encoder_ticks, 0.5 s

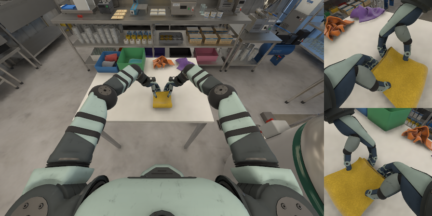R joints 91 5 61 35 41 -39 -45, 628 -33 841, -45 36 -82, 88 33 -34, 51, tips 12 7 104, 18 71 105, 4 72 105, -10 71 102. L joints 91 4 61 34 41 -40 -45, 626 30 839, -46 -36 -81, -88 33 35, 52, tips 12 -7 104, 18 -71 105, 3 -72 105, -11 -71 102. Torso joints 691. Base. Head 0 56. Camera 128 0 1412, 55 0 -83, 0 -100 0
3087,2104,2739,2447,2513,1600,1536,51,12,7,104,18,71,105,4,72,105,-10,71,102,3083,2093,2737,2432,2519,1589,1533,52,12,-7,104,18,-71,105,3,-72,105,-11,-71,102,691,0,0,2048,2048,2685

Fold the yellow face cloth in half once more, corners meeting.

3089,2101,2734,2439,2512,1592,1537,52,12,7,104,18,71,105,4,72,105,-10,71,102,3085,2092,2733,2428,2519,1583,1533,52,12,-8,104,18,-71,105,3,-72,106,-11,-71,102,691,0,0,2048,2048,2686
